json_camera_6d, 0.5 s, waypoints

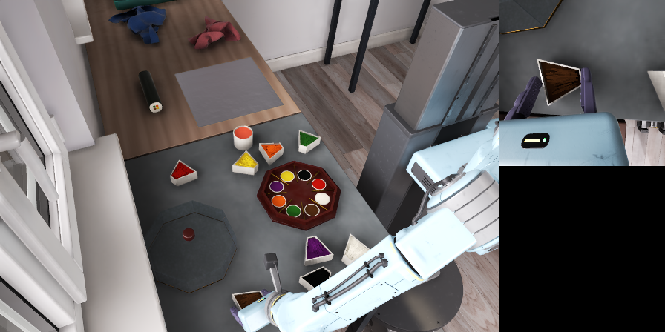R 31 284 852, -34 6 94, 86 -38 33, 66. Base. Camera 865, 1 -65 -76
{"arm": {"position": [0.031, 0.284, 0.852], "rotation": [-0.379, -0.922, -0.073, 0.862, -0.381, 0.334], "gripper": 0.066}, "base": [0.000, 0.000, 0.000]}

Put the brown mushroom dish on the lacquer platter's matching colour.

{"arm": {"position": [0.031, 0.284, 0.851], "rotation": [-0.380, -0.922, -0.073, 0.862, -0.381, 0.334], "gripper": 0.050}, "base": [0.000, 0.000, 0.000]}
